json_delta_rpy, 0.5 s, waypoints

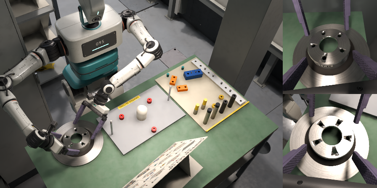R 443 -373 60, -13 48 -87, 97 26 0, 124. L 413 -264 64, 18 -68 -71, -97 -26 0, 124. Base. Camera 1218 -507 1414, -49 37 -79, 56 83 3

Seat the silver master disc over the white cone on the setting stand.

{"right": {"position": {"x": -4.4, "y": 13.7, "z": -30.8}, "rotation": {"roll": 0.8, "pitch": 0.2, "yaw": 0.0}}, "left": {"position": {"x": 3.4, "y": -10.5, "z": -33.3}, "rotation": {"roll": -0.7, "pitch": 0.0, "yaw": 0.0}}, "base": {"forward": 0.1, "left": 0.0, "turn_left": 0.0}}
